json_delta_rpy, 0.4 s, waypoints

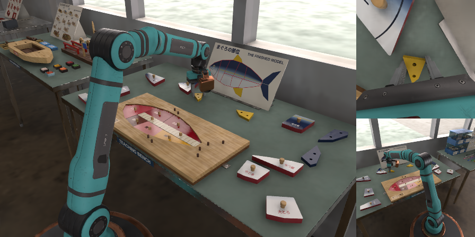R 833 -15 14, 0 0 -100, 75 -66 0, 46. Base. Camera -371 -709 663, 72 49 -49, 55 -83 -3

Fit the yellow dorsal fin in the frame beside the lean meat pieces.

{"arm": {"position": {"x": -6.8, "y": -0.4, "z": 40.5}, "rotation": {"roll": 0.0, "pitch": 0.1, "yaw": 0.5}, "grip": 0.33}, "base": {"forward": 0.2, "left": -0.1, "turn_left": 0.0}}
